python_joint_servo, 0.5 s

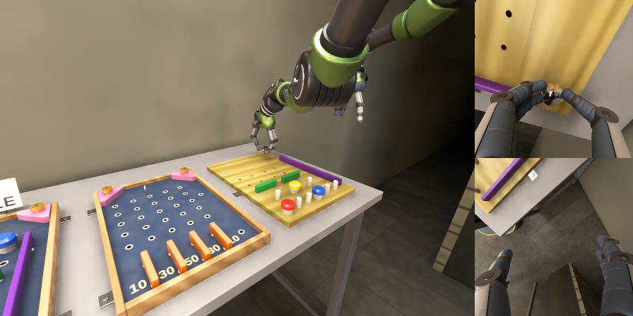R joints -14 74 3 10 -115 15, 686 -52 185, 0 0 -100, 100 0 0, 126, tips 0 -75 146, 12 74 147, -12 74 147. L joints -1 36 52 -33 -63 -122, 726 261 45, 0 0 -100, 67 74 0, 24, tips 0 21 145, 12 -20 146, -12 -21 146. Torso joints 723. Base. Camera -129 412 336, 93 -5 -36, -5 -100 0
right.servo_j([-0.246, 1.284, 0.045, 0.172, -2.006, 0.264])
right.gripper.move(0.126)
right.move_thumb(0.000, -0.075, 0.146)
right.move_index(0.012, 0.074, 0.147)
right.move_middle(-0.012, 0.074, 0.147)
left.servo_j([-0.020, 0.632, 0.908, -0.574, -1.105, -2.131])
left.gripper.move(0.024)
left.move_thumb(0.000, 0.021, 0.145)
left.move_index(0.012, -0.020, 0.146)
left.move_middle(-0.012, -0.021, 0.146)
torso.move(0.723)
base.move(0.000, 0.000, 0.000)

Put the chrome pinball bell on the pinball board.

right.servo_j([-0.246, 1.283, 0.048, 0.172, -2.007, 0.264])
left.servo_j([0.126, 0.503, 1.212, -0.594, -1.335, -2.093])
left.gripper.move(0.009)
left.move_thumb(0.000, 0.010, 0.141)
left.move_index(0.012, -0.012, 0.144)
left.move_middle(-0.012, -0.011, 0.143)
